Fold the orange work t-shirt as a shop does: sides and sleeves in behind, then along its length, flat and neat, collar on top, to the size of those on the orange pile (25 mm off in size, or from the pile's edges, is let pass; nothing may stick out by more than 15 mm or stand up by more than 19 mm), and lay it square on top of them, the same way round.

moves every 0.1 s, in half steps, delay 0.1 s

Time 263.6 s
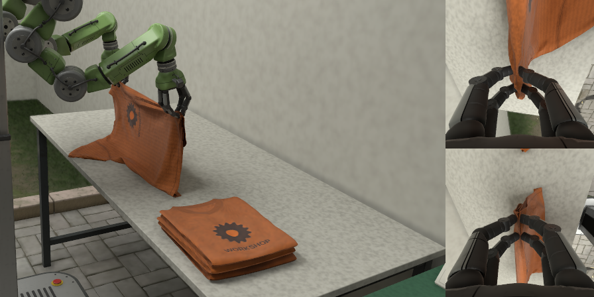C519 R471620670523596513417527452000t519489646i518505647m482508647r482492647e388597646 L400631799517598510415519452001t518500646i518483646m482490648r482506648e337587736

B440502499
B440502499
L506504503500500500500 B444502499
L509504505 B453501499
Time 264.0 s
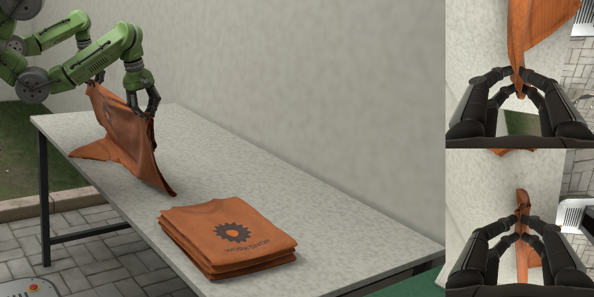C519 R444619654524596514417528452000t519489646i518505647m482508647r482492647e363597631 L374630783518598510415520452001t518500646i518483646m482490648r482506648e312587721

B464501500
B477501500
hold
hold
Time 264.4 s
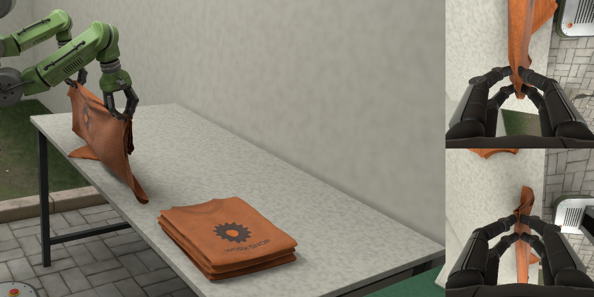C519 R432619647524596514417528452000t519489646i518505647m482508647r482492647e353597625 L363630776518598511415521452001t518500646i518483646m482490648r482506648e302588715

hold
hold
hold
hold
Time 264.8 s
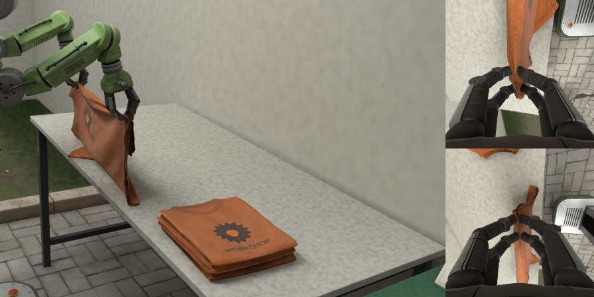C519 R435620649523596514416527452000t519489646i518505647m482508647r482492647e354597625 L365631777517598510415520452001t518500646i518483646m482490648r482506648e303588715

hold
hold
hold
hold
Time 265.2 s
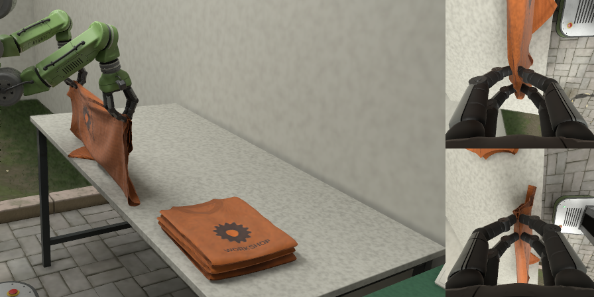C519 R433619648524596514417528452000t519489646i518505647m482508647r482492647e353597625 L363630777518598510415520452001t518500646i518483646m482490648r482506648e302588715

hold
hold
hold
hold
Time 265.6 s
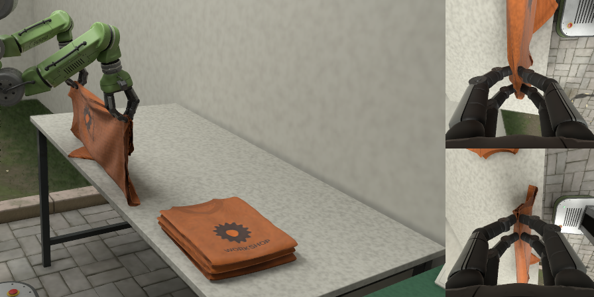C519 R434620648524596514417527452000t519489646i518505647m482508647r482492647e353597625 L364630777517598510415520452001t518500646i518483646m482490648r482506648e302587715

hold
hold
hold
hold
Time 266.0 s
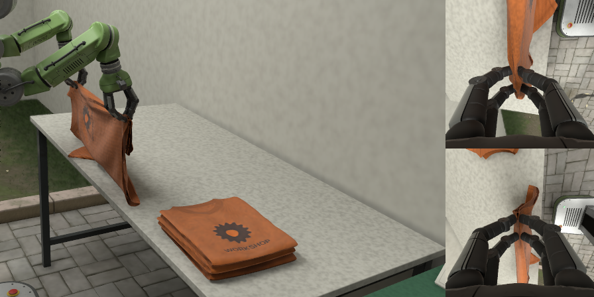C519 R434619648524596514417527452000t519489646i518505647m482508647r482492647e353597625 L364630777517598510415520452001t518500646i518483646m482490648r482506648e302588715

hold
hold
hold
hold
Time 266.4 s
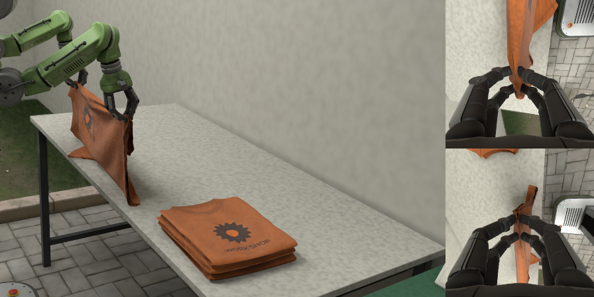C519 R434620648524596514417527452000t519489646i518505647m482508647r482492647e353597625 L364630777517598510415520452001t518500646i518483646m482490648r482506648e302588715

hold
hold
hold
hold
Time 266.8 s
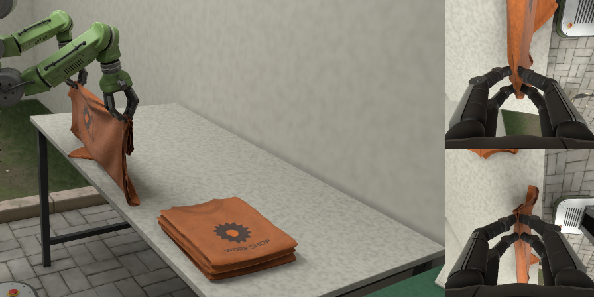C519 R434620648524596514417527452000t519489646i518505647m482508647r482492647e353597625 L364630777517598510415520452001t518500646i518483646m482490648r482506648e302588715

hold
hold
hold
hold
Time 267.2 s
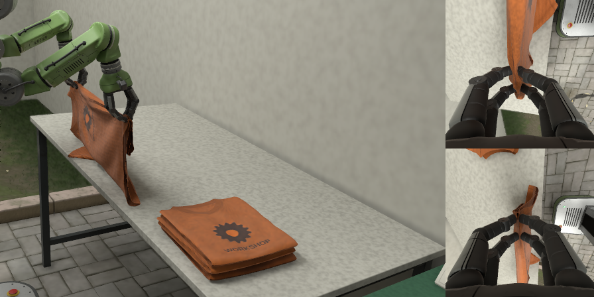C519 R434619648524596514417527452000t519489646i518505647m482508647r482492647e353597625 L364630777517598510415520452001t518500646i518483646m482490648r482506648e302587715

hold
hold
hold
hold
